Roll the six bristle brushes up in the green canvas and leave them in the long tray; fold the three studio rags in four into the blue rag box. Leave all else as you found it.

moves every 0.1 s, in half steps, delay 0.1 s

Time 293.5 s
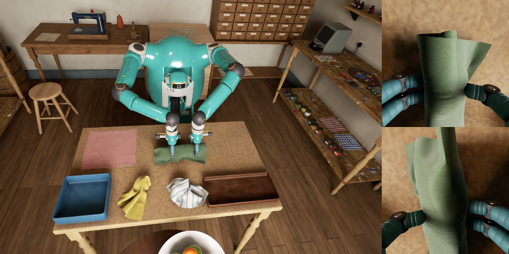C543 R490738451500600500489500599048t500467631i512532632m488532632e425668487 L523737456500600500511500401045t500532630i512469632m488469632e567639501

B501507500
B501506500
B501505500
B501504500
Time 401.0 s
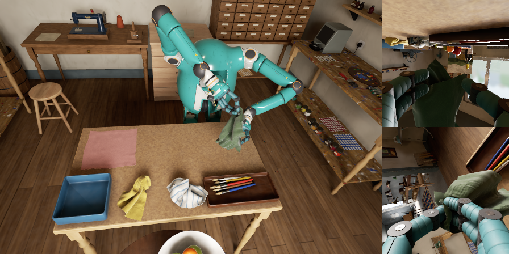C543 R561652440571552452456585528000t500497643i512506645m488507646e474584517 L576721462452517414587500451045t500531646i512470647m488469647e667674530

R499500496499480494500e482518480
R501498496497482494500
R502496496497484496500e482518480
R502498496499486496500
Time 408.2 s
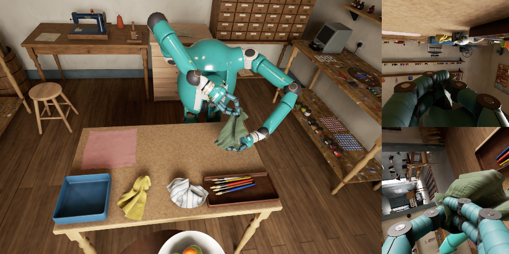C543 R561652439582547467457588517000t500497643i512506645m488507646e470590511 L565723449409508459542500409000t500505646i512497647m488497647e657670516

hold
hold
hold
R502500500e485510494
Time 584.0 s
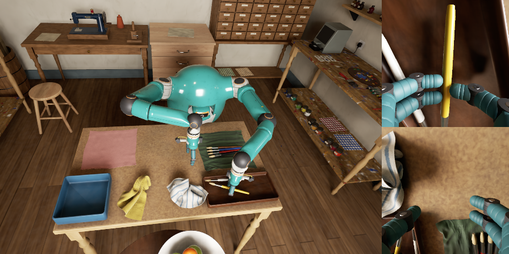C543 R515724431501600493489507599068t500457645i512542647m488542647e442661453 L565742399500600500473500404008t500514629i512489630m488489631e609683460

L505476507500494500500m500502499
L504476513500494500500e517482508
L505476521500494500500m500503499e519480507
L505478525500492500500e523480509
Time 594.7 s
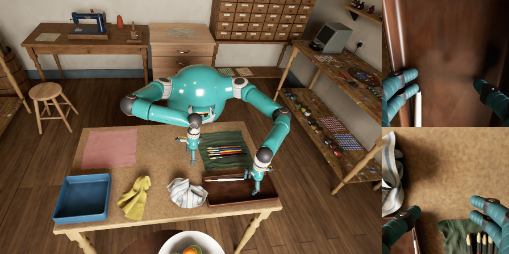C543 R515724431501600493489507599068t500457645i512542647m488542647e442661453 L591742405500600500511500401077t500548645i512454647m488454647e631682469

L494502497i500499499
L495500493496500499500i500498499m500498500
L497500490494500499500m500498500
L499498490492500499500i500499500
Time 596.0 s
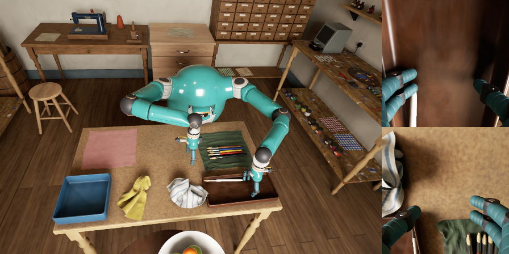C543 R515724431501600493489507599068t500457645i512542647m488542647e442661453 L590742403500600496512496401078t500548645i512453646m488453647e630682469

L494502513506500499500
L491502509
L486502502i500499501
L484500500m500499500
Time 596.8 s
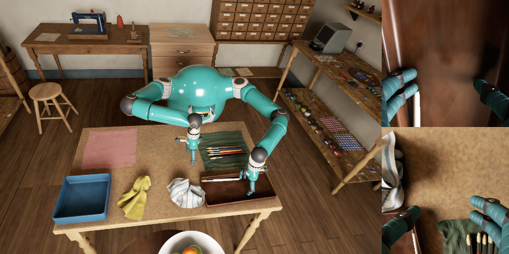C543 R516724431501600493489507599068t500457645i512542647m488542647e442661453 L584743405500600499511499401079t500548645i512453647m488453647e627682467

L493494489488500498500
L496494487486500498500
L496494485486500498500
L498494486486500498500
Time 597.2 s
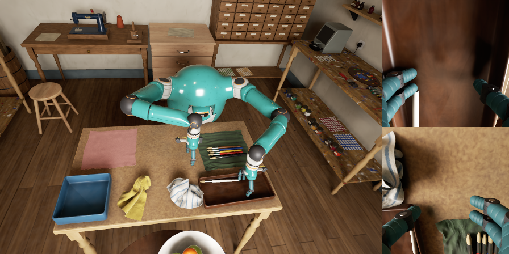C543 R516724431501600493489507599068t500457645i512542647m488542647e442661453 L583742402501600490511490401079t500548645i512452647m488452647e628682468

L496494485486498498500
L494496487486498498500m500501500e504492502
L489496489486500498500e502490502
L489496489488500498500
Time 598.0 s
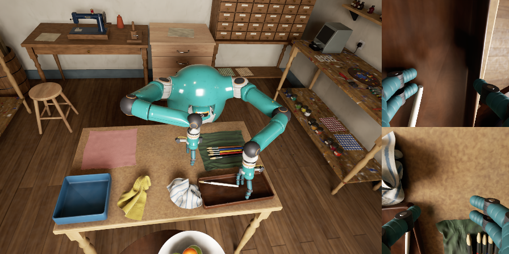C543 R515724431501600493489507599068t500457645i512542647m488542647e442661453 L580740396503595470510470405079t500548645i512452647m488453647e629680468

L479498493
L477500493i500501499
L476500495
L476500495
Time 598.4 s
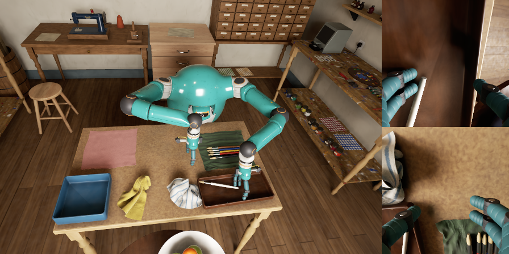C543 R515724431501600493489507599068t500457645i512542647m488542647e442661453 L575740395503595470510469405078t500548645i512453647m488453647e626680467

L476498495
L476500495i500499500
L476500495
L476500495
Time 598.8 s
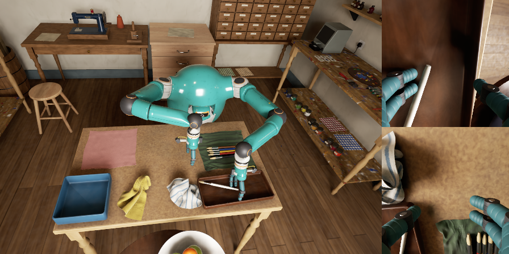C543 R515724431501600493489507599068t500457645i512542647m488542647e442661453 L570739394504595470510469405078t500548645i512453646m488453647e622680465

L478500495
L486500496
hold
hold
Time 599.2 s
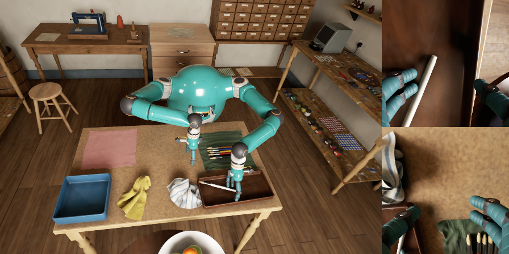C543 R515724431501600493489507599068t500457645i512542647m488542647e442661453 L567739393504595470510469405078t500548645i512453646m488453647e618680463

hold
L498492502504502501500t500498500i500502500m500501500
L495486505506506499500t500494500i500505500m500504500
L491482505508510499500t500495498i500506497m500505498
L491486505510510499500t500496497i500506494m500505496
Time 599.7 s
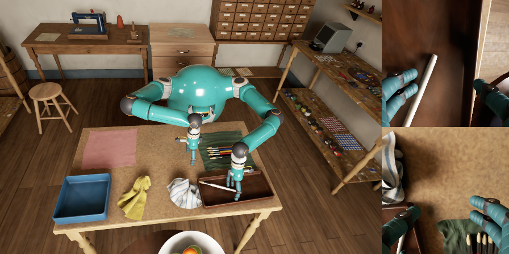C543 R515724431501600493489507599068t500457645i512542647m488542647e442661453 L566738394503596472508471405075t500546645i512454646m488454647e618680463

L491492505510508499500t500496493i500505493m500505493
L491498505508508499500t500496493i500504493m500504493
L491500505508508499500t500495493i500503494m500504493
L491500505508508499500t500497495i500504493m500505493
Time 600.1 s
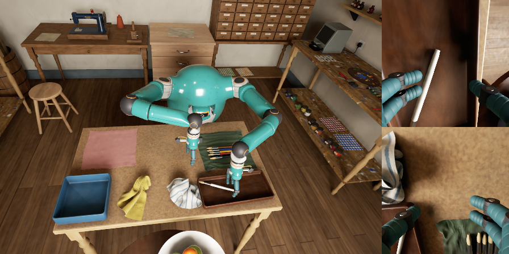C543 R515724431501600493489507599068t500457645i512542647m488542647e442661453 L564736395502598478502478402061t500540640i512462639m488461640e615679462

L491500505508508499500t500498497i500504495m500505494
L491500505508508499500t500499497i500505495m500505494
L491502507508508501500t500498497m500504496
L491502507508508501500t500494495i500504498m500504498
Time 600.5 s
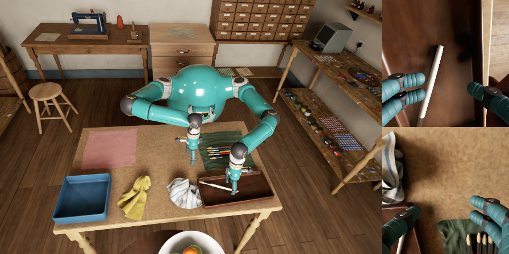C543 R515724431501600493489507599068t500457645i512542647m488542647e442661453 L562736396502599485495485401051t500536634i512468632m488468632e611679461

L493502505508508501500t500496497i500504500m500504500
L491500505506508499500t500496498i500505500m500505500
L491502505506506499500i500504500
L491502505506506501500t500494500i500505500m500505500
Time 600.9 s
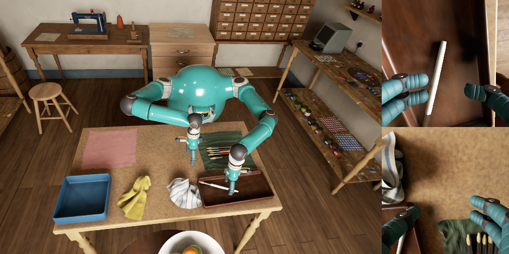C543 R515724431501600493489507599068t500457645i512542647m488542647e442661453 L561736398501599490490490401043t500532630i512472631m488472631e609679460

L493502505506508501500t500496500i500501500m500501500
L493502505506508501500t500495499i500502499m500502499
L493502505506506501500t500496500i500505500m500505500
L493504505504506501500
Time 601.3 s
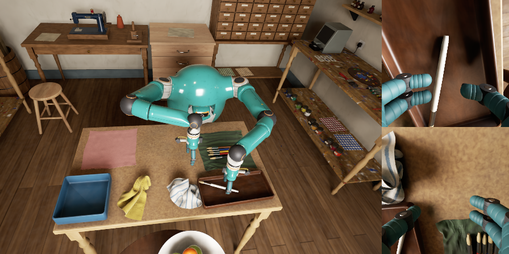C543 R515724431501600493489507599068t500457645i512542647m488542647e442661453 L559736399500600494484495401035t500527629i512475631m488475631e607680460

L493508505504508501500t500497500
L493512505504508499500t500497500
L494516503504508499500t500501500
L496520503504506501500t500498499i500503499m500503499
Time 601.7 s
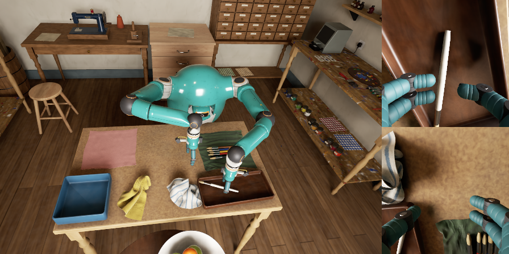C543 R515724431501600493489507599068t500457645i512542647m488542647e442661453 L558738400500600498479498402026t500523629i512480631m488480631e605681459

L496522503502506500500t500498500i500501500m500501500
L498520502t500497499i500502499m500502499
L498520502500502500500t500499500i500499500m500499500
L500518500
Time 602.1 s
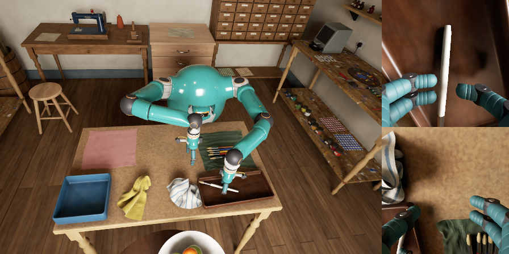C543 R515724431501600493489507599068t500457645i512542647m488542647e442661453 L557742401500600500475500403023t500521629i512482630m488482630e604683459

L500514500
L500512500
L500512500
L500510500
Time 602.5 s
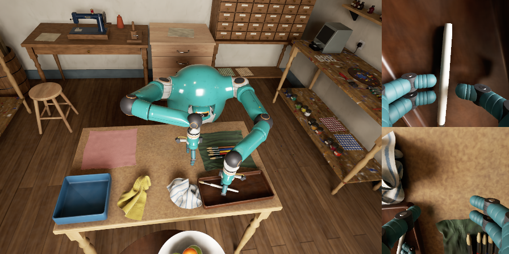C543 R515724431501600493489507599068t500457645i512542647m488542647e442661453 L557746401500600500475500403023t500521629i512481630m488481630e604685459

hold
hold
hold
L500502502
Lt500496500i500504500m500504500
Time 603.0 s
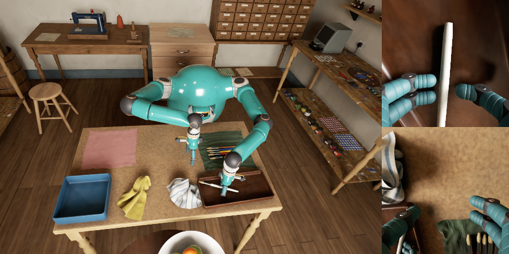C543 R515724431501600493489507599068t500457645i512542647m488542647e442661453 L557747401500600500475500403023t500521629i512481630m488481630e604685459

Lt500495500
Li500504500m500504500
Lt500496500i500504500m500504500
Li500504500m500504500
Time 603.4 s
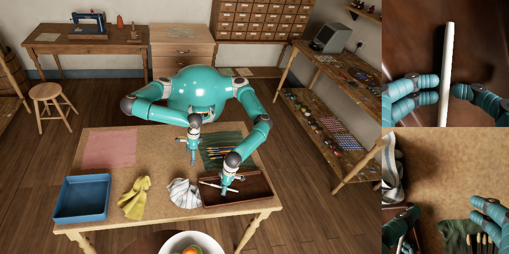C543 R515724431501600493489507599068t500457645i512542647m488542647e442661453 L557747401500600500475500403015t500516629i512485630m488485630e604686459

Lt500497500i500504500m500504500
Lt500502500i500505500m500500501
Lt500500499i500500499m500501500
Lt500498498i500501499m500502499
hold
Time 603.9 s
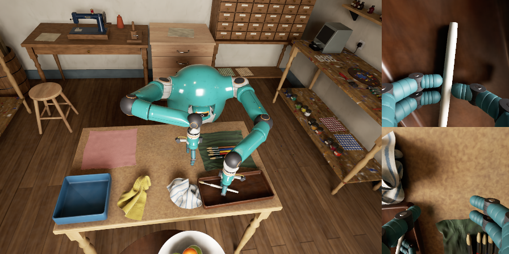C543 R515724431501600493489507599068t500457645i512542647m488542647e442661453 L557747401500600500475500403012t500516629i512488630m488487631e605686459

Lt500496499m500503499
Li500502500
hold
hold
Li500502499
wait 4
L506498499
L515494496
L519490494
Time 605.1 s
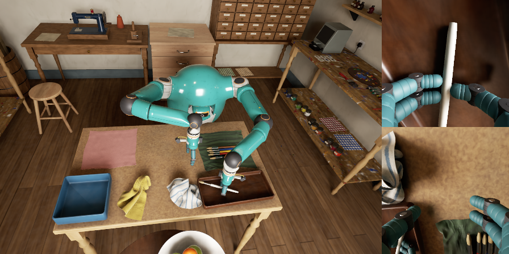C543 R515724431501600493489507599068t500457645i512542647m488542647e442661453 L557747401500600500475500403009t500514629i512488630m488488631e605685459

L519486494i500502499m500503499
L517484496t500498499
L516482498500498500500i500503499
L516482500500496500500t500497499
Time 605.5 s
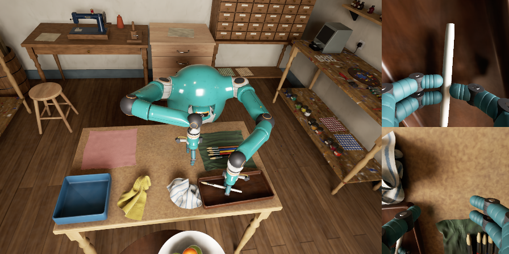C543 R515724431501600493489507599068t500457645i512542647m488542647e442661453 L561744400500600500475500403008t500514629i512489630m488489630e607684460

L514480500500494500500
L514478502500494500500
L514476502500494500500
L515474510500494500500
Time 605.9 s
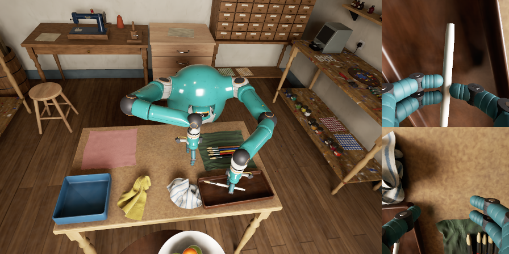C543 R515724431501600493489507599068t500457645i512542647m488542647e442661453 L564740400500600500478500402008t500514629i512489630m488489631e609682460

L514474520502492500500
L514474530502490500500
L513478536500490500500
L513484542500490500500
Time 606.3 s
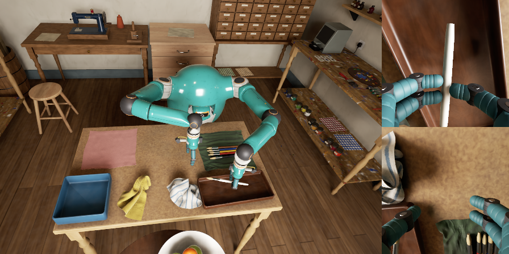C543 R515724431501600493489507599068t500457645i512542647m488542647e442661453 L567734404500600500484500401008t500514629i512489630m488489631e615679462

L510492546500492500500
L509496552502492500500
L509496556502490500500
L506496559502490500500e539490523
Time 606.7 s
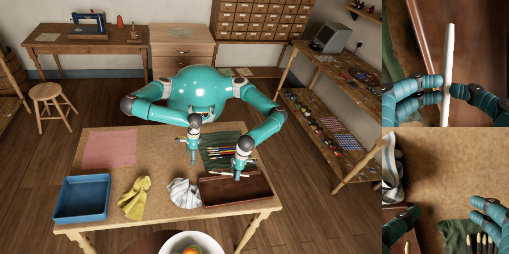C543 R515724431501600493489507599068t500457645i512542647m488542647e442661453 L570732414500600500491500400008t500514629i512489630m488489631e624677466

L506498559500492500500e539488525
L508500562500490500500e537492525
L508504566502490500500e537492527
L507508571502490500500e535496527
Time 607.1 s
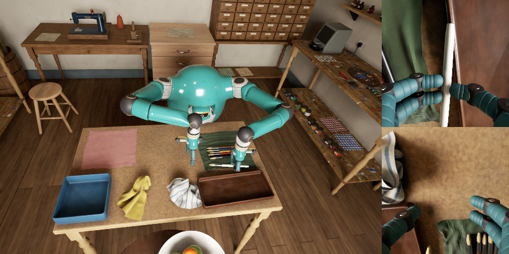C543 R515724431501600493489507599068t500457645i512542647m488542647e442661453 L572732427500600499499499400008t500514629i512489630m488489631e633675471

L507508573502490500500
L507510571502490500500
L507512568500490500500
L504512559500492500500
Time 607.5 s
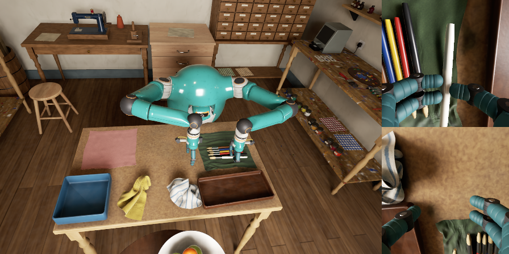C543 R515724431501600493489507599068t500457645i512542647m488542647e442661453 L573734442500600500506500400008t500514629i512489630m488489631e640675477

L503510551502494500500
L501512540502494500500
L500512532502494500500
L500512528502496500500
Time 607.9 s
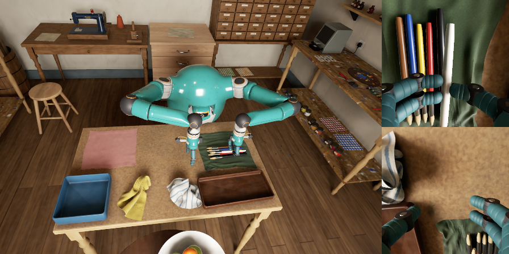C543 R515724431501600493489507599068t500457645i512542647m488542647e442661453 L574736454500600500512500401008t500514629i512489630m488489631e645675481

L501512526500496500500
L501512524500496500500
L499510520
L500508514500498500500
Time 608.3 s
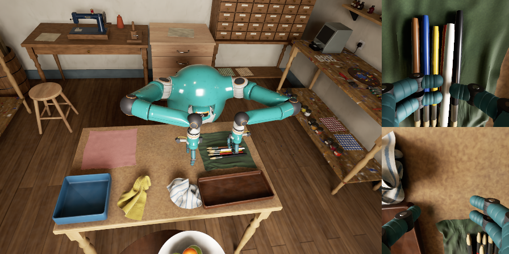C543 R515724431501600493489507599068t500457645i512542647m488542647e442661453 L575739460500600500515500401008t500514629i512489630m488489631e646676483

L500508512
hold
hold
hold
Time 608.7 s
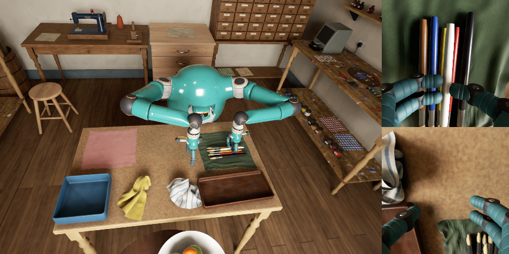C543 R515724431501600493489507599068t500457645i512542647m488542647e442661453 L575740462500600500516500401008t500514629i512489630m488489631e647676483

R509502493t500502500i500498500m500498500 L500502502t500495497i500505498m500504498
R516502486t500506500i500496500m500496500 L499506506t500492496i500506497m500506498
R520502482t500501500i500499500m500499500 L499508508
R520502482t500505500i500496500m500496500 L499508508500502500500i500507497
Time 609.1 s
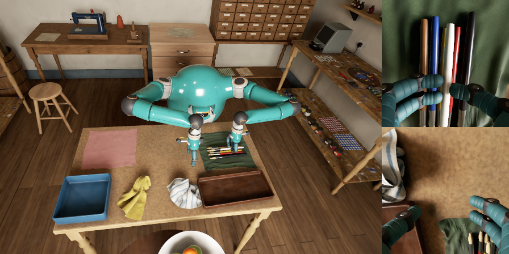C543 R518725429501600493489507599063t500460645i512540647m488540647e445661452 L575741463500600500516500401007t500513629i512489630m488489631e647677483

R518502484t500503500 L499508508m500506497
R518504484 L499508508e498496500
R523504481t500508499i500494499m500494499 L499508506t500492495i500507496
R525506479502500500500t500505500i500495500m500495500 L500506502
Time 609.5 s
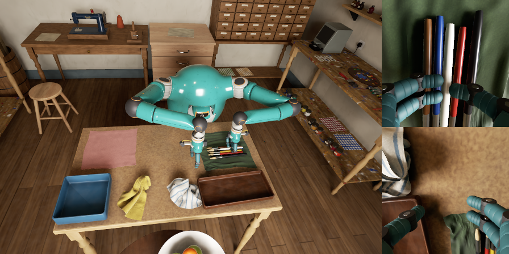C543 R522725426501600494489506599057t500463645i512537647m488537647e450662450 L574743465500600500515500401007t500513630i512489631m488489631e647677483

R527508479i500495500m500495500 L500506502
R527508479t500502500m500498500 L500506502t500494496i500505497m500504498
R527510479500500500500t500507499i500494499m500495499 Lt500498499i500502499m500502499
R525512481t500504500i500495500m500495500 L500502500t500501500i500499500m500499500
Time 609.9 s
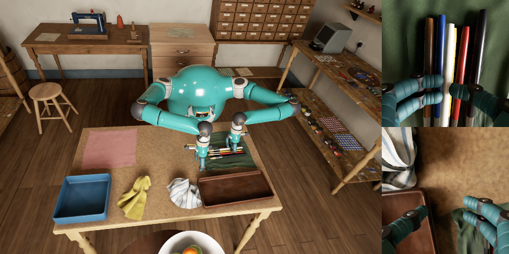C543 R528727421500600495489505599047t500468645i512532647m488532646e457664448 L574744465500600500515500401007t500513630i512489631m488489631e647677483

R520512482502500500500 Lt500502500i500498500m500498500
R518510482504500501500t500502500i500498500m500498500 L500500500t500504500i500496500m500496500
R516512486t500501500m500498500 L500492500t500505500i500495500m500495500
R511512489502500500500t500503500i500498500m500498500 L502484500t500505500i500494500m500494500
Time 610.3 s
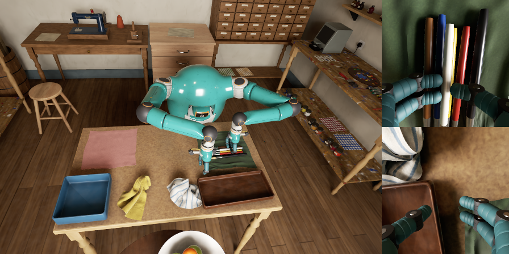C543 R531729418500600497489503599039t500472645i512527646m488528646e461666447 L574744465500600500515500401010t500515630i512488631m488488631e647678483

R511510491502500498500t500500501 L502482500
R511510489504500499500t500503500i500498500m500498500 L500482500
R511512489t500500501 L500480498
R511512491502500500500 L504480499
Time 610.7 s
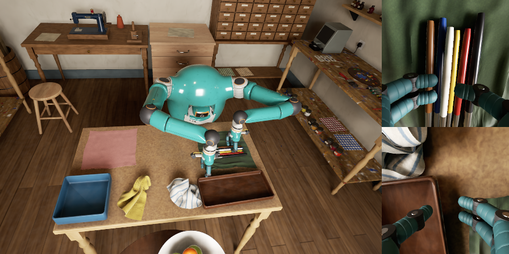C543 R534732415500600499489501599035t500474646i512526646m488526646e465668446 L574741465500600500515500401021t500520630i512482631m488482631e647676484

R509510495t500499500 L514482498500502500500
R504508497 L523480497500504500500
R502508498 L525478495
R502508498 L525478495500502500500
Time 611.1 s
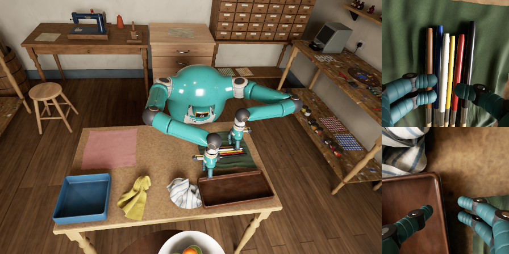C543 R536734414500600500489500599034t500474646i512525646m488525646e467670445 L577736464500600500514500401021t500520630i512482631m488482631e649674486

R502508498 L527480495500504498500
R502506498 L525482495
L517488496500502500500
hold
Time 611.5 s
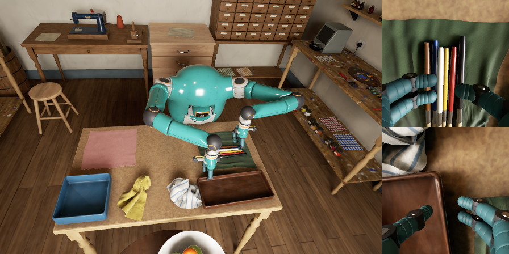C543 R536736414500600500489500599034t500474646i512525646m488525646e468671445 L583732463500600500511500401021t500520630i512482631m488482631e652671491

R500500500
hold
Rt500502500i500498500m500498500
R500506500500498500500t500504499
R500512498500496500500t500503500i500498500
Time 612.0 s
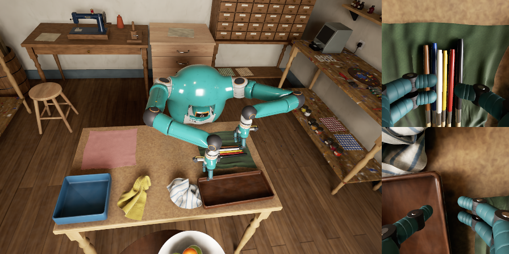C543 R536736414500600500489500599034t500474646i512525646m488525646e468671445 L583731463500600500511500401021t500520630i512482631m488482631e653671492

R500514498
R500512498500496500500t500505499i500496500m500497500
R500514498t500501500i500500501m500501500
R500514498500496500500t500504499i500498500m500498500
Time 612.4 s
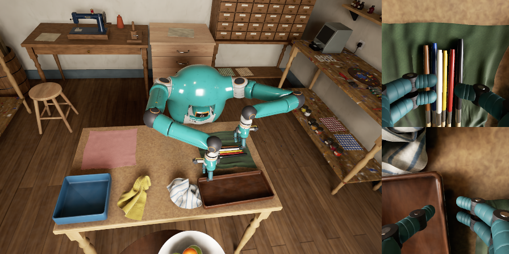C543 R536738413500600500486500599028t500478645i512523646m488523646e468672445 L583732463500600500511500401021t500520630i512482631m488482631e653671492

R500514498500496500500t500502500i500497500m500498500
R500512498500496500500t500502501i500496500m500496501
R500508498t500498501i500499500m500499501
Rt500503499i500497499m500498499
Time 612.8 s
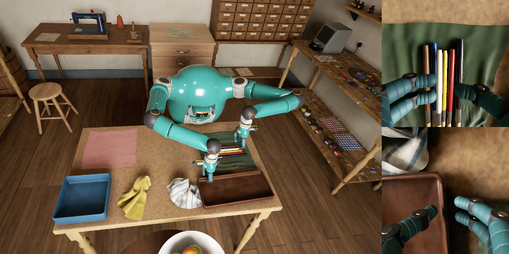C543 R536741413500600500483500599022t500481645i512519647m488520647e469674445 L583732463500600500511500401021t500520630i512482631m488482631e653671492

Rt500501500i500499500m500498500
Rt500503500i500496500m500496500
Rt500501500i500499500m500498500
Rt500501500i500498500m500497500
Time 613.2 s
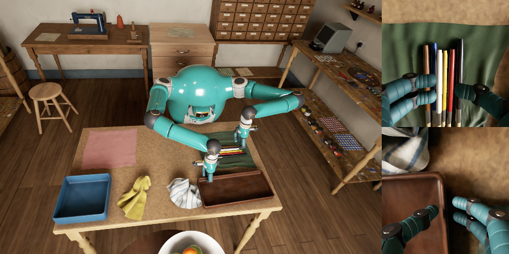C543 R536742413500600500483500599018t500482645i512517646m488518647e469674445 L583732463500600500511500401021t500520630i512482631m488482631e653671492

Rt500503499i500498499m500498499
Rt500506498i500495499m500495499
Rt500499500i500500501m500499500
Rt500502500i500498500m500498500
Rt500500502i500499501m500499501
Rt500502500i500498499m500499500
